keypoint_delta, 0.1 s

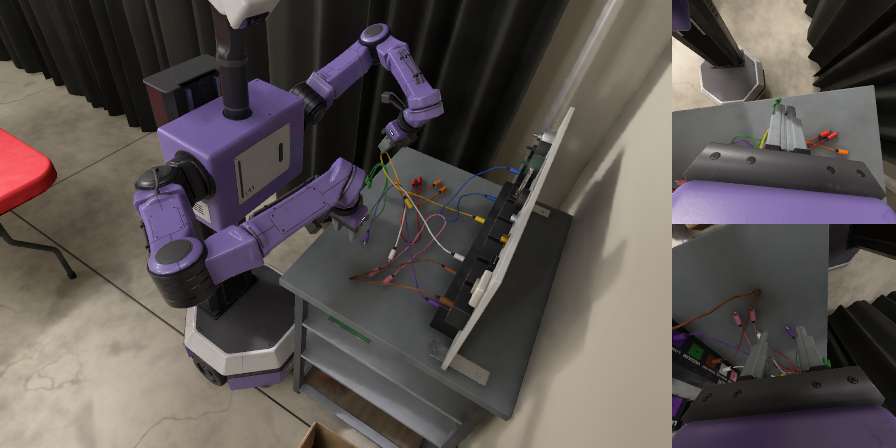R 87 714 673, 15 95 27, -79 -5 61, 35. L 200 684 984, -31 88 36, 76 0 65, 2. Base. Camera 1674, 6 72 69, 100 -8 0

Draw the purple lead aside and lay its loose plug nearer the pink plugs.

R544537562501496518489499500 L500500500496500497503500503 B500500500
